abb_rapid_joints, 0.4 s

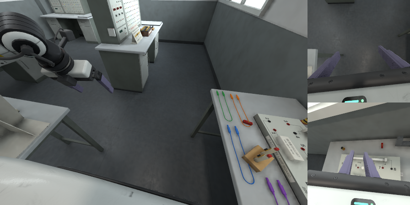R joints 112 108 -83 117 -123 95 94, 338 -667 335, 38 -58 -72, -90 -4 -43, 32. L joints 90 79 -73 130 -101 91 60, 429 342 250, 41 7 -91, 18 -98 0, 128. Torso joints 384. Base. Head 12 48. Camera 146 17 551, 65 14 -75, 21 -98 0
T_ROB_R: MoveAbsJ [111.5,108.3,-83.3,116.8,-123.2,95.0,93.9], vmax, fine, tool0;
T_ROB_R: g_MoveTo 31.8;
T_ROB_L: MoveAbsJ [90.1,78.8,-73.2,129.7,-100.6,90.7,59.6], vmax, fine, tool0;
T_ROB_L: g_MoveTo 128.0;
Set_torso [384.2];
Set_base [0.0,0.0,0.0];
Set_head [12.3,48.3];

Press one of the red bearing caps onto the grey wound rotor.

T_ROB_R: MoveAbsJ [107.2,110.2,-94.6,104.5,-124.2,83.5,85.3], vmax, fine, tool0;
Set_base [0.1,0.0,0.0];
